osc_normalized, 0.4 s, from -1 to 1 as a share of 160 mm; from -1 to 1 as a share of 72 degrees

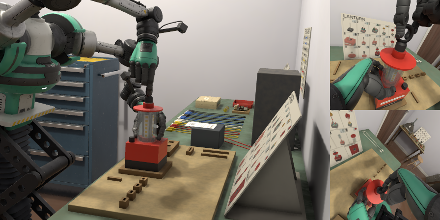R 472 -48 263, -2 14 -99, 18 -97 -14, 7, tips 11 31 124, 16 62 126, 7 44 74, -10 40 66, -21 39 59. L 469 -33 118, 4 -74 -67, -100 2 -9, 34, tips 24 -13 124, 16 -81 125, 6 -43 72, -10 -41 64, -21 -39 58. Base. Camera 800 -1215 438, -23 95 -19, 97 24 4

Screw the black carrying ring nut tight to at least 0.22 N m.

[0.004, -0.003, 0.000, -0.001, 0.000, 0.067, 1.00, 0.000, 0.008, 0.000, 0.000, 0.000, 0.000, 0.000, 0.000, 0.000, 0.000, 0.000, 0.000, 0.000, 0.000, 0.000, 0.000, 0.000, 0.000, 0.000, 0.000, 0.000, 0.30, 0.000, 0.000, 0.000, 0.000, 0.000, 0.000, 0.000, 0.000, 0.000, 0.000, 0.000, 0.000, 0.000, 0.000, 0.000, 0.000, 0.000, 0.000]
